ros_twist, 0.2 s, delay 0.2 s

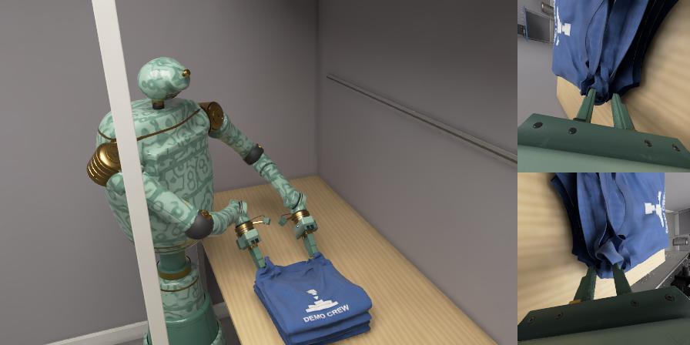R 323 87 94, 59 -29 -76, 58 -50 64, 29. L 456 242 91, 57 -49 -66, -51 43 -75, 29. Base. Camera 1037 -1114 1072, -46 79 -41, 87 49 -4

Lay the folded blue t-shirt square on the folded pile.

right_twist: {linear: {x: -0.027, y: 0.019, z: 0.061}, angular: {x: 0.12, y: 0.11, z: 0.00}}
right_gripper: {position: 0.029}
left_twist: {linear: {x: -0.019, y: 0.025, z: 0.062}, angular: {x: 0.14, y: 0.16, z: 0.00}}
left_gripper: {position: 0.029}
cmd_vel: {linear: {x: 0.000, y: 0.000}, angular: {z: 0.00}}
